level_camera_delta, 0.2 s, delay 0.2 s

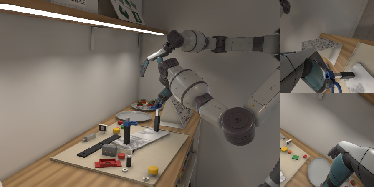R 91 198 1620, 0 100 0, -95 0 30, 119, tips 21 -14 152, 30 130 154, 6 130 155. L 120 324 1422, -46 85 24, -55 -6 -83, 12, tips 21 -34 153, 23 -78 154, 9 -56 78. Base. Camera 1327, 1 19 98, 100 -5 0

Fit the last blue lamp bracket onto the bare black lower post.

R500500500t500500500 L500510500500499500488t501491498i501509498m500500500 B500500500
